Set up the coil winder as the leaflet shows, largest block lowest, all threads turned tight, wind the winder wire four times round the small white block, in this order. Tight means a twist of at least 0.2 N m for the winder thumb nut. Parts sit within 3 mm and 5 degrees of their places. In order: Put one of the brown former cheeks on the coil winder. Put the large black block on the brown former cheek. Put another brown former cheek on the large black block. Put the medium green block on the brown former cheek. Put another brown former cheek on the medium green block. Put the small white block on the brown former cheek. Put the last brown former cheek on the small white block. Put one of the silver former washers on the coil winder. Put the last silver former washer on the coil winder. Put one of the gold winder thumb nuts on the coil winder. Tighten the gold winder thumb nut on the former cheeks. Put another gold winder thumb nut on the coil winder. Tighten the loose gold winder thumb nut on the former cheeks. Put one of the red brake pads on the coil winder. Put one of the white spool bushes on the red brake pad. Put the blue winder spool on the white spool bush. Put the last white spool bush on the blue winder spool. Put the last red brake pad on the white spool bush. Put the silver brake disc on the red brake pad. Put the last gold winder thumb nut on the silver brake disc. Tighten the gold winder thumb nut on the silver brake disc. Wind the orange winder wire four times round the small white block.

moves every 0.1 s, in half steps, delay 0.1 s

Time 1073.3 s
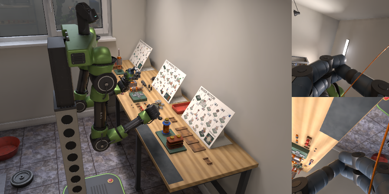C528 R509724608468573561441535427000t500497643i512506646m488506646e440719530 L491653627548455425499414552000t500501642i512499645m488498646e386716627

R558492512507502505500 L561450504
R558492512507502505500t500508497i500494497m500494497 L565450504501496497500
R557492511507502505500t500516492i500487494m500487494 L571450506
R557492509507502505500t500519489i500484492m500484492 L575452506501496497500
R553494506510502506500t500517490 L581456507502496499500
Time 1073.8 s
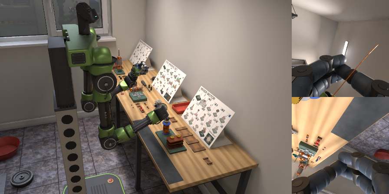C528 R521723611466568565439536429000t500501642i512505645m488505645e451720534 L505643628549455425498414551000t500501642i512499645m488498646e402719634

R549498504511502508500 L584460510502494499500
R543500500511504508500t500515491 L589466510501494497500
R538502498510504511500i500485493 L590468512501492497500
R533502498509504509500 L589472510501494497500
R528502497509504509500 L580476510502494499500
